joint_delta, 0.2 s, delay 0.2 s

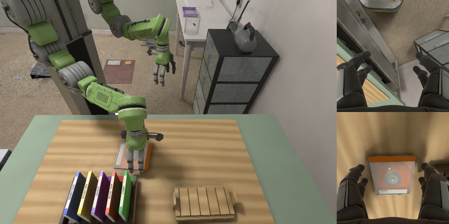R joints 12 -3 66 41 48 -132 103, 534 -291 43, 0 0 -100, 41 -91 0, 126, tips 19 -71 147, 18 71 147, -18 72 147, -18 -72 147. L joints -14 -46 96 63 50 -137 -25, 423 119 102, 10 1 -99, 0 100 1, 100, tips 18 59 147, 18 -58 147, -18 -59 147, -18 59 147. Torso joints 657. Base. Camera 770 -545 662, -29 60 -75, 88 47 4

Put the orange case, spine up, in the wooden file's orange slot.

R499501464508472543473500i500500500m500500500r500500500 L500500500500500500500501t500500500i500500500m500500500r500500500 B500500500
